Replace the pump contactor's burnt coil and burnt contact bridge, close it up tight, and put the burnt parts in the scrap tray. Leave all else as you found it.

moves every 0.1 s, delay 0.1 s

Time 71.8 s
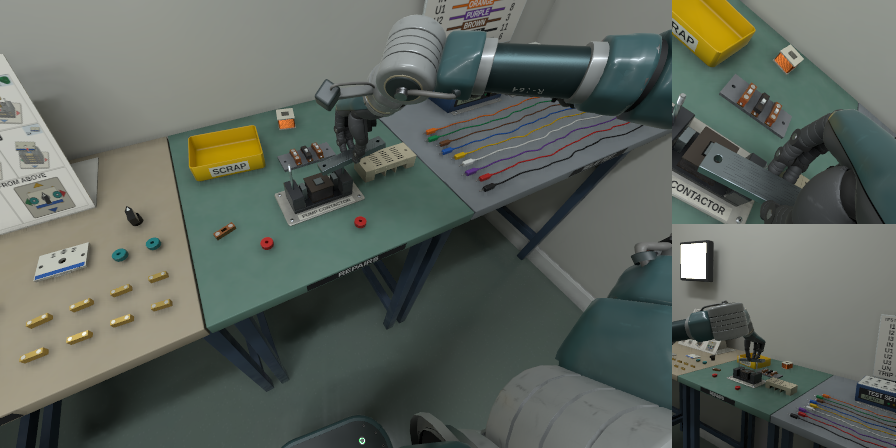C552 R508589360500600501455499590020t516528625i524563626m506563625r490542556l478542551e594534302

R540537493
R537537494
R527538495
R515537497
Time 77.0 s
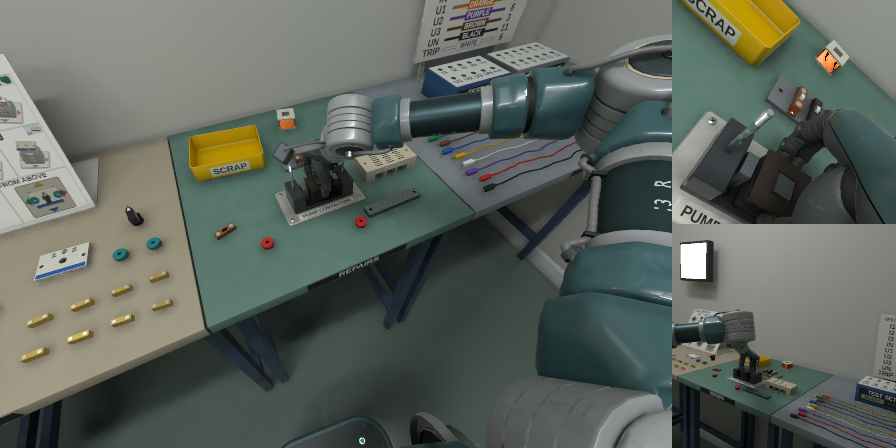C552 R488610361500600500455500589042t515518624i523575625m506575625r490540560l479540554e577539316

R499477499
R499472498
R499465498m500489497r500501498l500501499e503484494
R499460499500499500500e502483494
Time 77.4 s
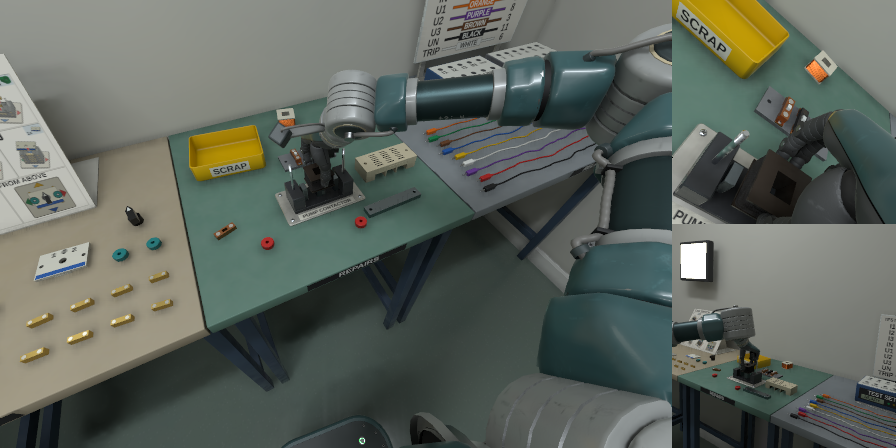C552 R489601361500600501455499589042t515518624i523575625m506575625r490541558l479540553e578537315

R499456499e501483494
R499458499r499501499l500501499e502485494
R499466498
R499476498
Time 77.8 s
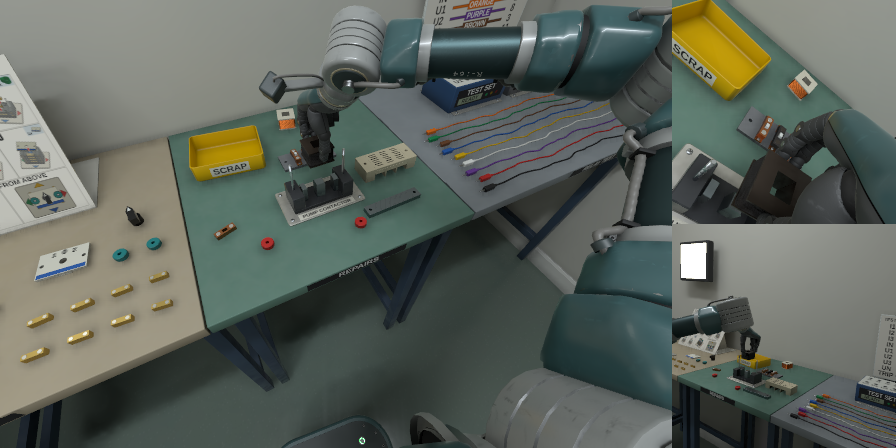C552 R488583362500600501455499589042t515518624i523575625m506575625r490542556l478541551e579528312

R500487499
hold
hold
hold
R499499498 B503500500
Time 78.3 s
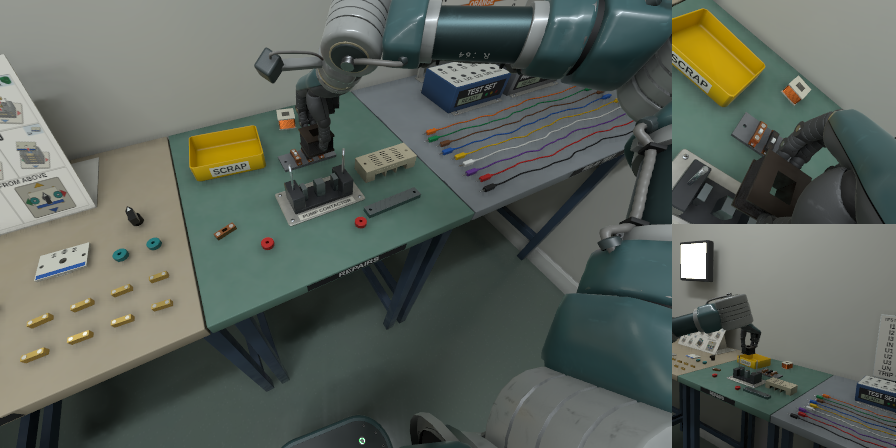C552 R489580362500600501455499589042t515518624i523575625m506575625r490542556l478541551e579527311

B512502500
B523503500
B528504500
B522502501
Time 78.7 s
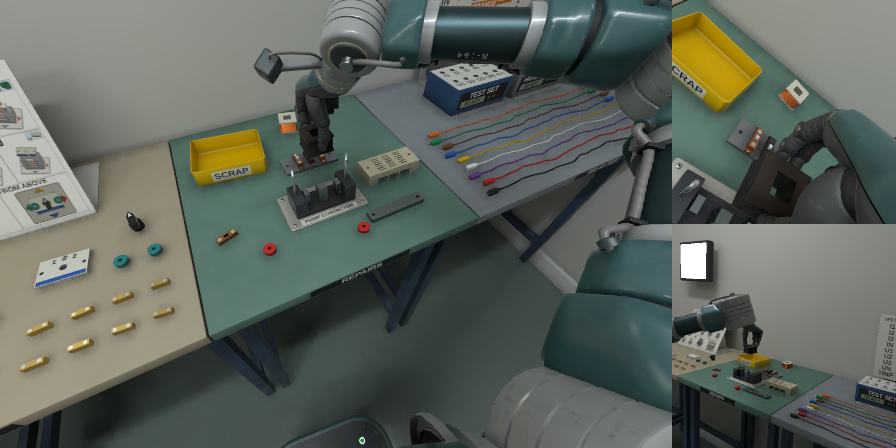C551 R488580362500600501455499589042t515518624i523574625m506575625r490542556l478541551e579527312

hold
hold
hold
hold
